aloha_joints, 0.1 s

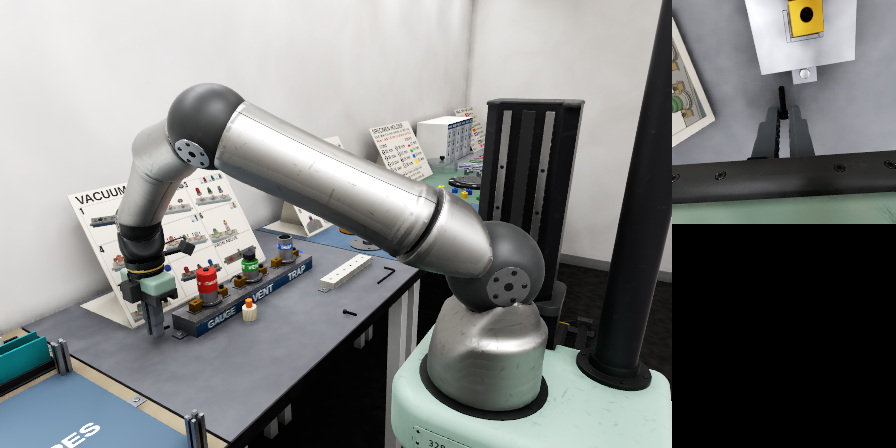R joints 58 59 -41 83 43 55 74, 113 -600 28, 0 0 -100, 8 100 0, 9. Torso joints 513. Base. Camera 582 109 494, -81 -50 -31, -53 85 -1
[1.014, 1.025, -0.713, 1.446, 0.755, 0.956, 1.285, 0.08, 0.513, 0.000, 0.000, 0.000]

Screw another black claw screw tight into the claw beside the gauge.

[1.040, 1.013, -0.698, 1.460, 0.740, 0.943, 1.198, 0.00, 0.513, 0.000, 0.000, 0.000]
